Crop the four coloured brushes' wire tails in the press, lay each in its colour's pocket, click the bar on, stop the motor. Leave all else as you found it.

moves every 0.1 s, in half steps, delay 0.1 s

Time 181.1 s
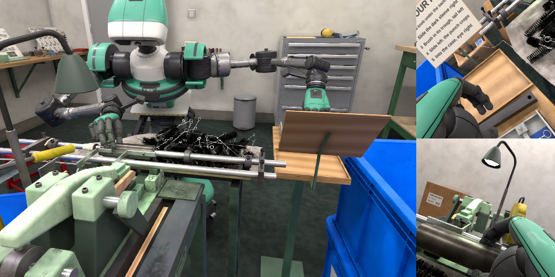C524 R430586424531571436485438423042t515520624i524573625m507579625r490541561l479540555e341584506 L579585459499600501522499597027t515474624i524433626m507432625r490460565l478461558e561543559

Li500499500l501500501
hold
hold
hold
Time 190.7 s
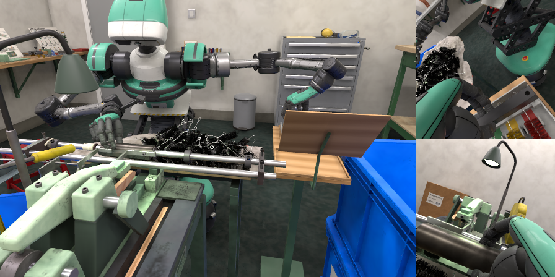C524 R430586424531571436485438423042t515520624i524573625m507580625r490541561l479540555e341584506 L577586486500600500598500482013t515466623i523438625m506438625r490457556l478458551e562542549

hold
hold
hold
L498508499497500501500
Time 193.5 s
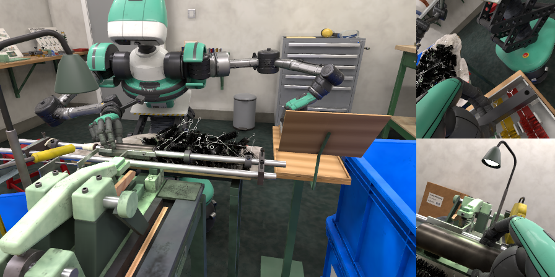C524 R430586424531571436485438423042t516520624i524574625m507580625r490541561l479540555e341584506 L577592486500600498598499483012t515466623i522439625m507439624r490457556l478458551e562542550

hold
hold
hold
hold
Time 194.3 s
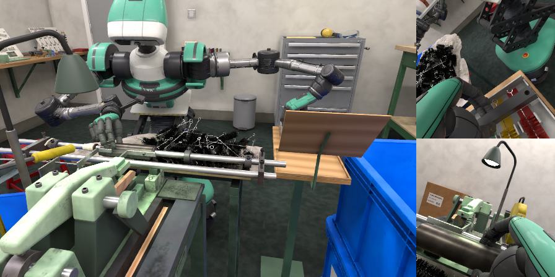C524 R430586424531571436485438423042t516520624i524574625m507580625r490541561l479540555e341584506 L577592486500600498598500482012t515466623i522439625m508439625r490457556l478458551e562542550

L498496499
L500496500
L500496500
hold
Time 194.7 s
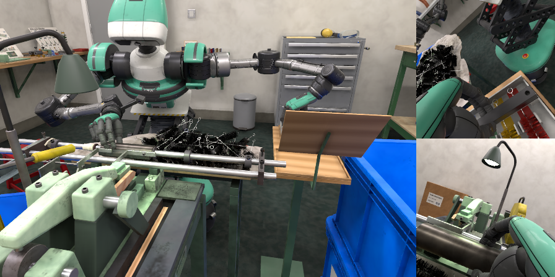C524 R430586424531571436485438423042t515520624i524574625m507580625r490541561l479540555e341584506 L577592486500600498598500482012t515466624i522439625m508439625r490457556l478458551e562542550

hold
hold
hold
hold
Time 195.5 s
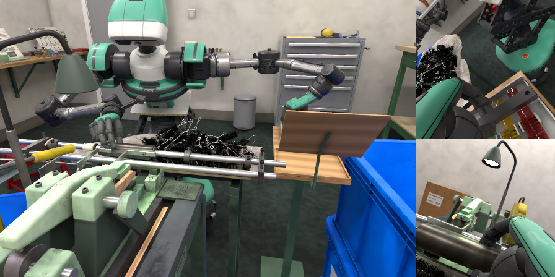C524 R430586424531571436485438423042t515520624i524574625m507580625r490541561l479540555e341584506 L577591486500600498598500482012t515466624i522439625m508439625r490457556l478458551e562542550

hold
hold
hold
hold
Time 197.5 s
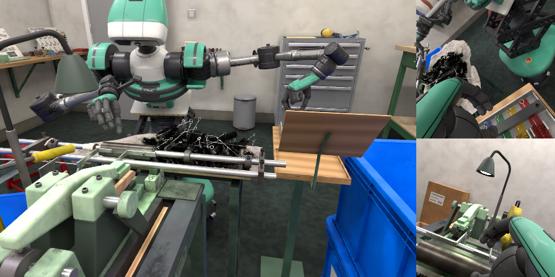C524 R429571432534574442484444419047t515516624i524578625m507579625r490541563l479539557e339578504 L577573486500600498599500483024t515472624i523434625m507434625r490460559l478459553e561536549

R504452516510498494500r500500502 L500452500r500500502l500500503e488450493
R503472511507498497500 L500470500r500500502l500500502e492468493
R502488504 L500488500r500500502e497486498
Lr500500502
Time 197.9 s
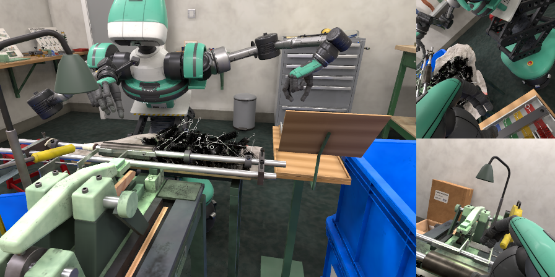C524 R430562436538577449483451414047t515516624i524578625m507578625r490540566l479539559e340574500 L577564486500600498599499483025t515473624i523434625m507433625r490460563l478460558e559525548

Lr500500502l501500501
hold
hold
L499500502
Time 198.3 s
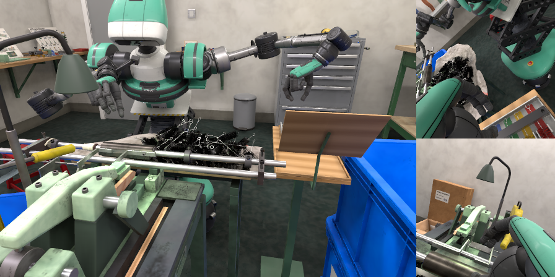C524 R430561436538577449484451414047t515516624i524578625m507578625r490540566l479539559e340574500 L577564485500600498599499483025t515473624i523434625m507433625r490460565l479461559e559525548

L498498503
hold
hold
L500500500
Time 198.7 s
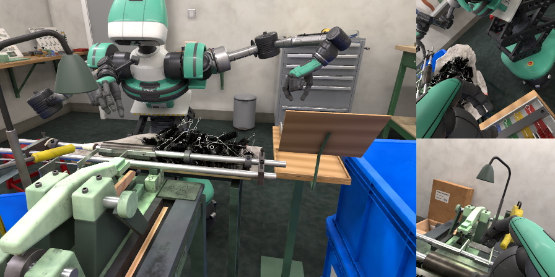C524 R430561436538577449484451414047t515516624i524578625m507578625r490540566l479539559e340574500 L577564486500600498599499483025t515473624i523434625m507433625r490460566l479461560e559525548

hold
hold
hold
B498501500
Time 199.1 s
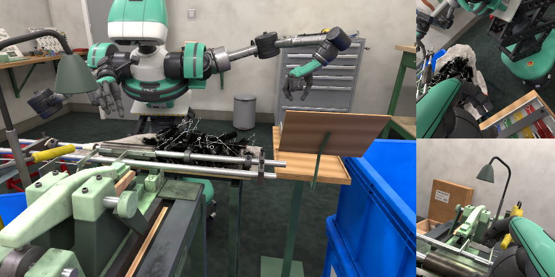C524 R430561436538577449483451414047t515516624i524578625m507578625r490540566l479539559e340574500 L577564486500600498599499483025t515473624i523434625m507433625r490460566l479461560e559525548

B491504500
R501498503 B480509500
B470514500
B461517500
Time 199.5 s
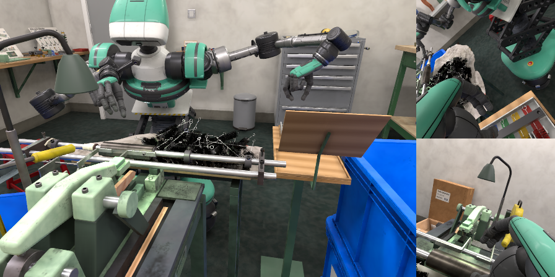C524 R433562441538577449483451414047t515516624i524578625m507578625r490540566l479539559e345574508 L579564491500600498599499483025t515473624i523434625m507433625r490460566l479461560e563525555

B454521500
B447524500
B443526500
B440526500
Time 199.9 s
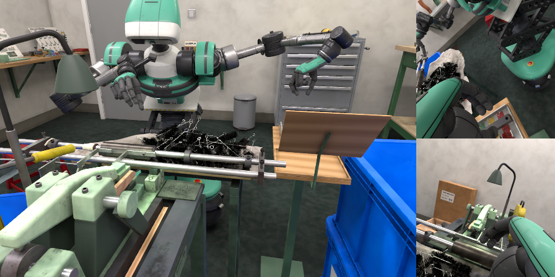C524 R442562458538577449483451414047t515516624i524578625m507578625r490540566l479539559e353574522 L589564507500600498599499483025t515473624i523434625m507433625r490460566l479461560e571525570

B440527500
B441526500
B444525500
B449523500
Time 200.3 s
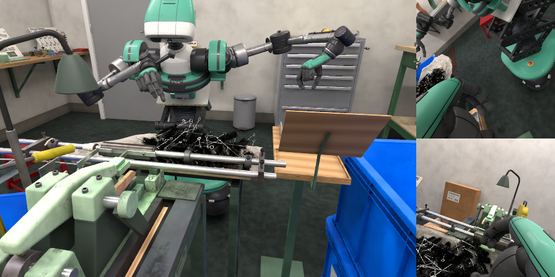C524 R458561485538577449484451414047t515516624i524578625m507578625r490540566l479539559e370574552 L604564535500600498599499483025t515473624i523434625m507433625r490460566l479461560e588525600

B456520500
B464516501
B474512501
B484507500
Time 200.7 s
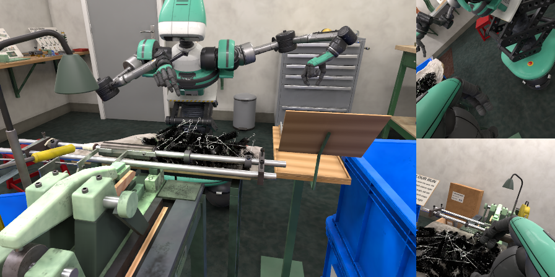C524 R468561502538577448484451415047t515516624i524578625m507578625r490540566l479539559e378574567 L614564552500600498599500483025t515473624i523434625m507433625r490460566l479461560e597525615

hold
hold
hold
hold
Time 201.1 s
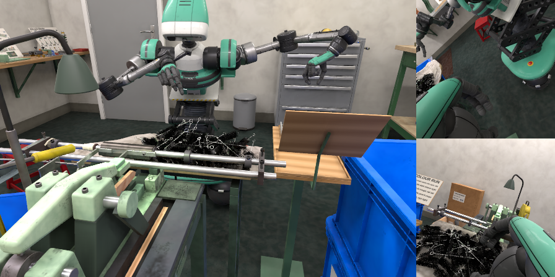C524 R469562504538577449484451414047t515516624i524578625m507578625r490540566l479539559e379574569 L615564554500600498599499483025t515473624i523434625m507433625r490460566l479461560e597525617

hold
hold
hold
hold
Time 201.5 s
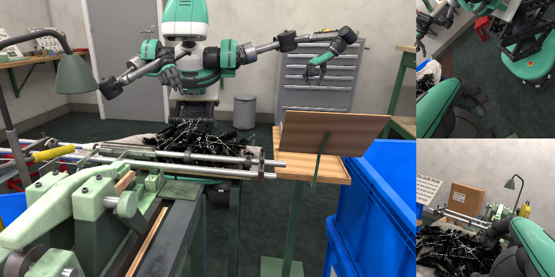C524 R469561504538577449484451414047t515516624i524578625m507578625r490540566l479539559e379574569 L615564554500600498599499483025t515473624i523434625m507433625r490460566l479461560e597525617

hold
hold
hold
R509506508490504506500t500504500i500496500m500496500
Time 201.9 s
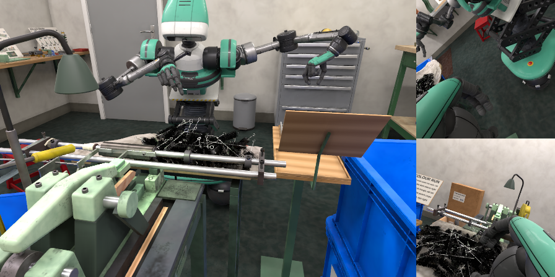C524 R469561504538577449484451414047t515516624i524578625m507578625r490540566l479539559e379574569 L615564554500600498599499483025t515473624i523434625m507433625r490460566l479461560e597525617

R520516517481508512500t500505500i500495500m500495500
R531526526471512518500i500495500m500495500
R540532531462514521500t500504500i500495500m500495500
R545536534458514524500t500501500i500499500m500499500
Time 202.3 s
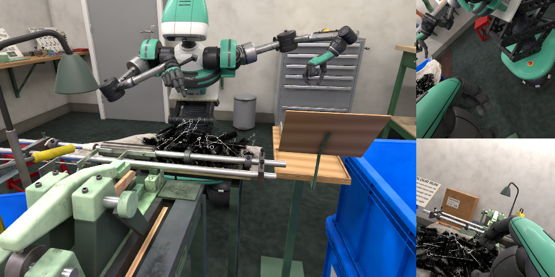C524 R473565507527570434484436425038t515520624i524573625m507573625r490540566l479539559e385577567 L615564554500600498599499483025t515473624i523434625m507433625r490460566l479461560e597525617

R545540534458516524500t500504500i500498500m500498500r500500499e552516482
R543544530459514527500t500501500r499500500
R540550524460512532500t500503500i500498500m500498500
R537564513464510537500t500508498i499495499m499495499r500500498l500500498e546512490
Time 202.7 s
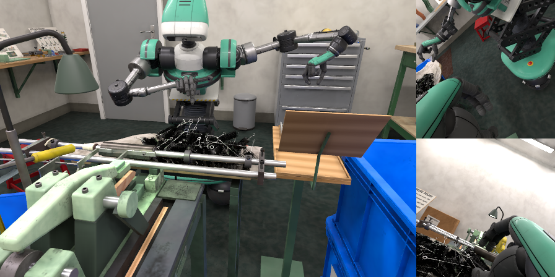C524 R481572513509553416490416446033t515523624i524571625m507571625r490540566l479539559e393580564 L615564554500600498599499483025t515473624i523434625m507433625r490460566l479461560e597525617

R533576503468506539500t500501500i500499500m500499500r500500501l501500500
R530582497471504541500i500501500r500500501l500500501e533528508
R528584496473504542500e532546521
R527586498473506545500m500501500e534546525
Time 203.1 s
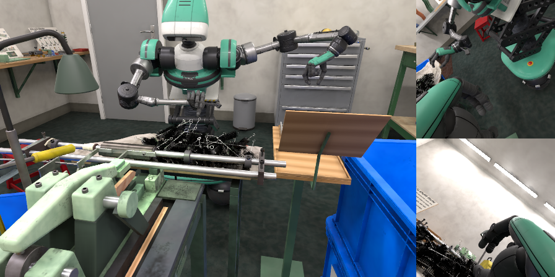C524 R488589514491527404517406471029t515525624i524569625m507569625r490540566l479539559e404587565 L615564554500600498599499483025t515473624i523434625m507433625r490460566l479461560e597525617

R528586496473504545500t500499500
R527584493478502545500
R523582488484502546500
R522576483494500550500
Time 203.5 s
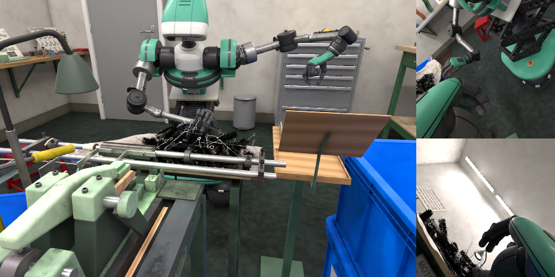C524 R493606512482504402547412488031t515524624i524570625m506570625r490540566l478539560e412592568 L615564554500600498599499483025t515473624i523434625m507433625r490460566l479461560e597525617

R518568478504500551500e515496495
R514564476510500550500e510490492
R516558477512500547500e509492493
R513548482510500538500
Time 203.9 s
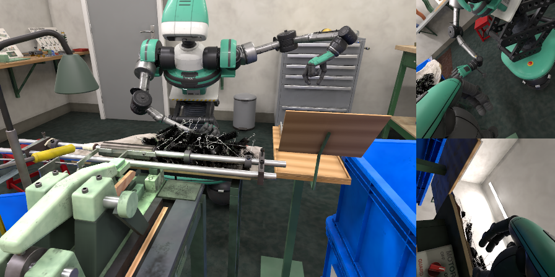C524 R497619508481499402572432487031t515524624i524570625m506570625r490540566l478539560e415592568 L615564554500600498599499483025t515473624i523434625m507433625r490460566l479461560e597525617

R508532486507498527500
R504516493503498514500
hold
R502500501502500501500
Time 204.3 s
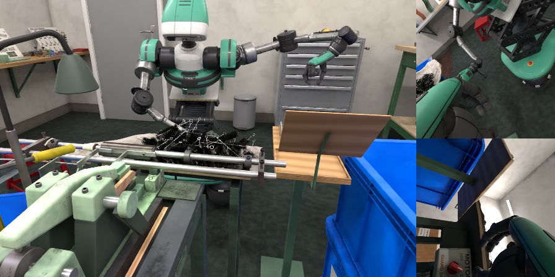C524 R499627505482499402585450485031t515524624i524570625m506570625r490540566l478539560e416591567 L615564554500600498599499483025t515473624i523434625m507433625r490460566l479461560e597525617

hold
hold
hold
hold
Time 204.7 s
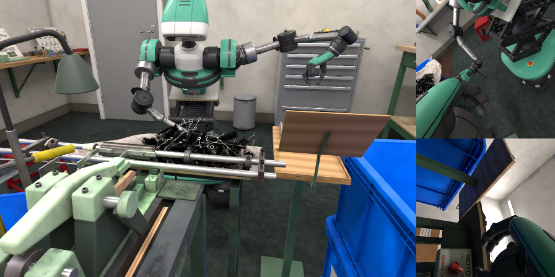C524 R499627505482500402585450484031t515524624i524570625m506570625r490540566l478539560e416591567 L615564554500600498599499483025t515473624i523434625m507433625r490460566l479461560e597525617

R499498502
hold
hold
hold
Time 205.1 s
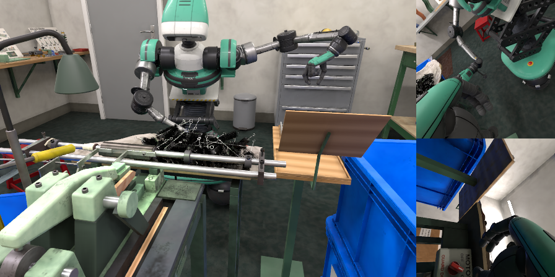C524 R499627506482500402585450484031t515524624i524570625m506570625r490540566l478539560e416591567 L615564554500600498599499483025t515473624i523434625m507433625r490460566l479461560e597525617

hold
hold
hold
hold
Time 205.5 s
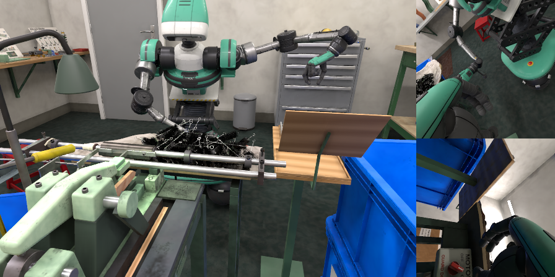C524 R499627506482500402585450484031t515524624i524570625m506570625r490540566l478539560e416591567 L615564554500600498599499483025t515473624i523434625m507433625r490460566l479461560e597525617

hold
hold
hold
hold
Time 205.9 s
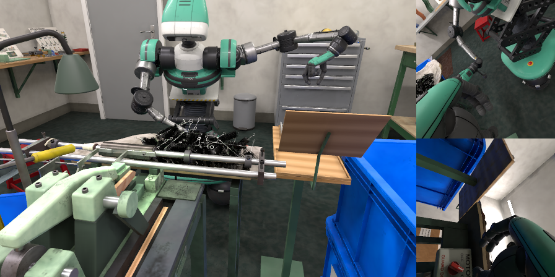C524 R499627506482500402585450484031t515524624i524570625m506570625r490540566l478539560e416591567 L615564554500600498599499483025t515473624i523434625m507433625r490460566l479461560e597525617

hold
hold
hold
hold
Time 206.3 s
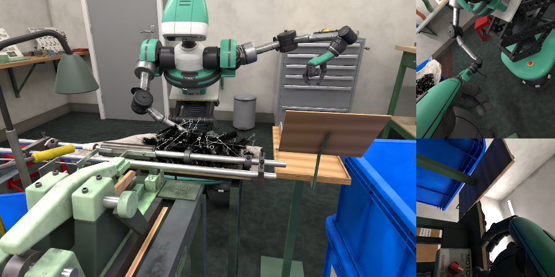C524 R499627506482500402585450484031t515524624i524570625m506570625r490540566l478539560e416591567 L615564554500600498599499483025t515473624i523434625m507433625r490460566l479461560e597525617

hold
hold
hold
hold
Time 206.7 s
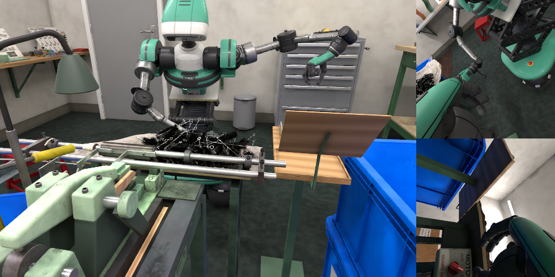C524 R499627506482500402585450484031t515524624i524570625m506570625r490540566l478539560e416591567 L615564554500600498599499483025t515473624i523434625m507433625r490460566l479461560e597525617

hold
hold
hold
hold
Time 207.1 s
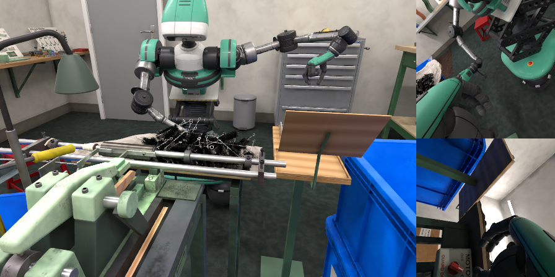C524 R499627506482500402585450484031t515524624i524570625m506570625r490540566l478539560e416591567 L615564554500600498599499483025t515473624i523434625m507433625r490460566l479461560e597525617

R496498479
R493498456
R488498435
R486498422e516486489
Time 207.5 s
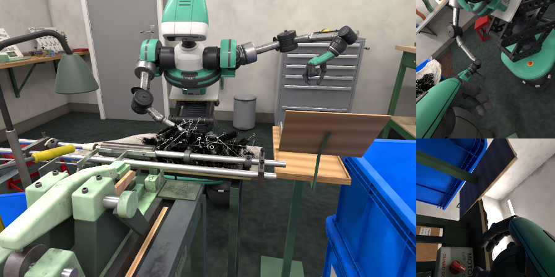C524 R498627499482500402585450484031t515524624i524570625m506570625r490540566l478539560e417590566 L615564554500600498599499483025t515473624i523434625m507433625r490460566l479461560e597525617

R487498427e519486488
R490498443
R492498455501500498500
R491498460e509508505
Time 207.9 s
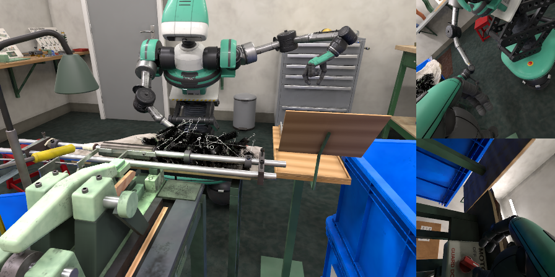C524 R496627486482500402585450484031t515524624i524570625m506570625r490540566l478539560e420588565 L615564554500600498599499483025t515473624i523434625m507433625r490460566l479461560e597525617

R493498465e507514511
R494500471e507514511
R497498482
hold
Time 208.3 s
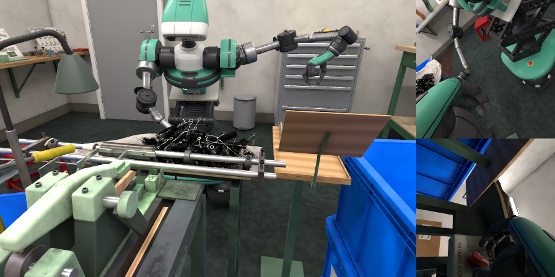C524 R494627478481500402585450484031t515524624i524570625m506570625r490540566l478539560e422590567 L615564554500600498599499483025t515473624i523434625m507433625r490460566l479461560e597525617

hold
hold
hold
Rt500501500i500499500m500499500
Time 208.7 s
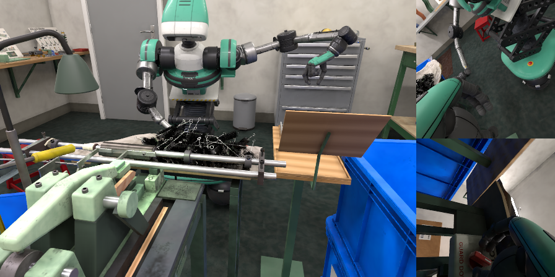C524 R494627478482500402585450484031t515524624i524570625m506570625r490540566l478539560e422590567 L615564554500600498599499483025t515473624i523434625m507433625r490460566l479461560e597525617

Rt500505500i500495500m500496500
hold
Rt500504500i500495500m500495500
Rt500504500i500495500m500495500
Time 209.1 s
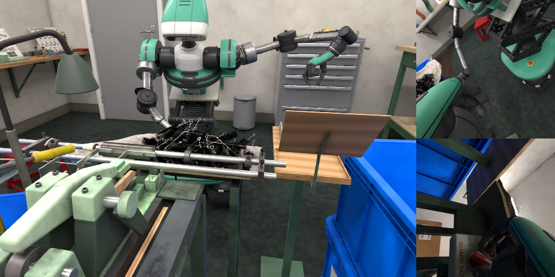C524 R494627478482500402585450484023t515528624i524566625m506566625r490540566l478539560e422590566 L615564554500600498599499483025t515473624i523434625m507433625r490460566l479461560e597525617

Rt500504500i500495500m500495500
Ri500495500m500495500
Rt500504500i500495500m500495500
Rt500504500i500495500m500495500
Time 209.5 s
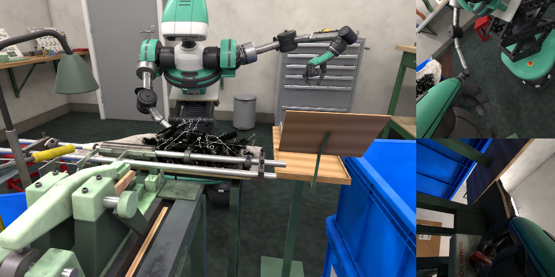C524 R494627478482500402585450484013t515532624i524560625m506560625r490540566l478539560e422590566 L615564554500600498599499483025t515473624i523434625m507433625r490460566l479461560e597525617

Rt500504500i500495500m500495500
Rt500499500i500495500m500495500
Ri500494500m500495500
Rt500504499i500498499m500499499
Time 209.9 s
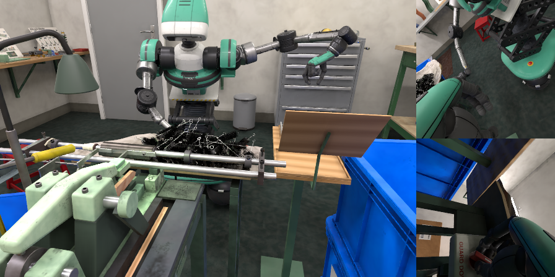C524 R494627478482500402585450484007t515533625i524555626m507555626r490540566l478539560e422590566 L615564554500600498599499483025t515473624i523434625m507433625r490460566l479461560e597525617

Rt501517495i498495497m499495497r500500498l501500498
Rt503527490i497491495m499491494r500500497
Rt503530487i497487494m499488493l501500497
Rt503528488r500500497l501500497
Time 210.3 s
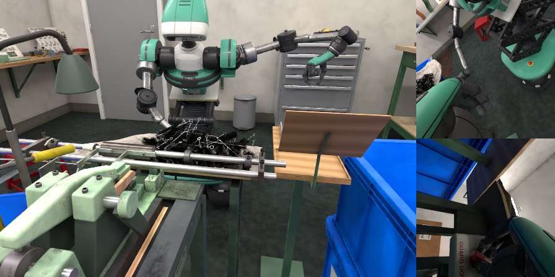C524 R494627478481500402585450484004t515535624i523554625m506554625r490540565l479539559e422590566 L615564554500600498599499483025t515473624i523434625m507433625r490460566l479461560e597525617

R502498501500500507500r500500497
R502500501502500520500l501500498
R502500501506500534500r500500497l500500498
R499500502510500546500
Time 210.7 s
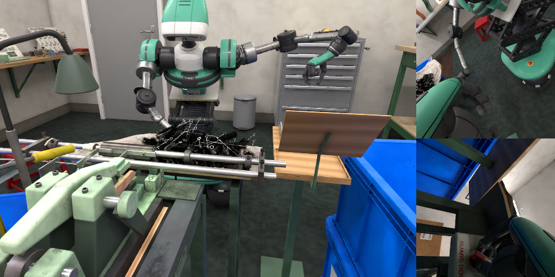C524 R494627478481499402589458483003t515536624i525554625m507554625r490540561l479539555e419589565 L615564554500600498599499483025t515473624i523434625m507433625r490460566l479461560e597525617

R499500502511500551500r500501497l500500498
R499500502510500553500e472470481
R499500502510500553500t503527488m498487493r500501498l500501498
R499500502510500553500
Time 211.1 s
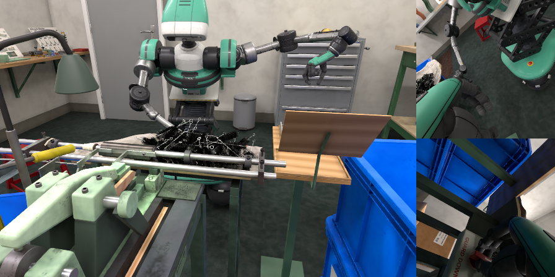C524 R494627478481500402598490482003t515536624i525554625m508555625r490541559l479540553e414584562 L615564554500600498599499483025t515473624i523434625m507433625r490460566l479461560e597525617

R497500501512500554500
R496500502512500554500i495486494r500501499l500501499e503454479
R496500502510500553500
R496500502510500553500
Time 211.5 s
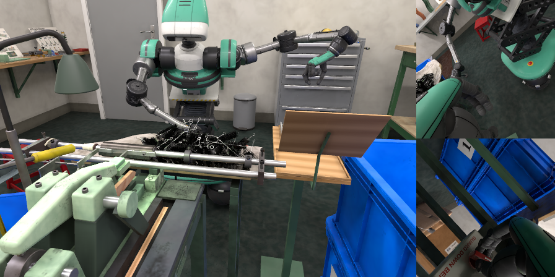C524 R495627478482500402592534483003t515537624i524555625m510555625r490541557l478541552e414574557 L615564554500600498599499483025t515473624i523434625m507433625r490460566l479461560e597525617

R496500502508502545500t504526489m496485492r500501499l500501499
R495498501508502533500
R495498501505502519500
hold
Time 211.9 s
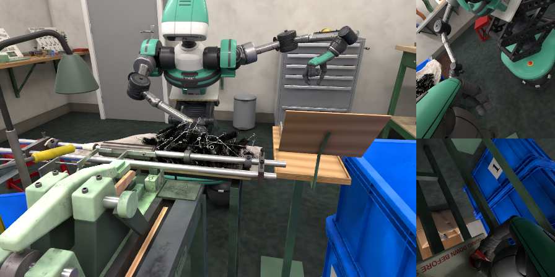C524 R495627478483500401579560487003t517537624i522556626m510554625r490542556l478542551e418568555 L615564554500600498599499483025t515473624i523434625m507433625r490460566l479461560e597525617

hold
hold
R499498502500500500500
hold
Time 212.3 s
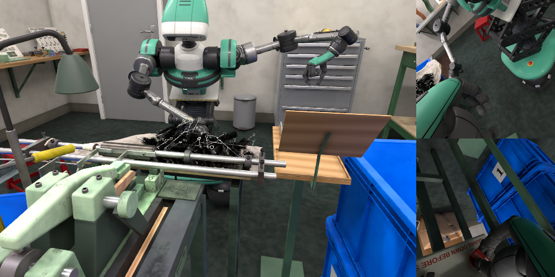C524 R495627478483500401578561487003t517537624i522556626m509554625r490542556l478542551e418568555 L615564554500600498599499483025t515473624i523434625m507433625r490460566l479461560e597525617

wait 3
R500498500500500500500
hold
hold
Rt501526488r499501500
R499498502t500516494i499490496m497491495
Rt500503499i500498499m499499499r501500500
Rt500499500i500501500m500501500r501499500
Rt500499500i499501500m501502500
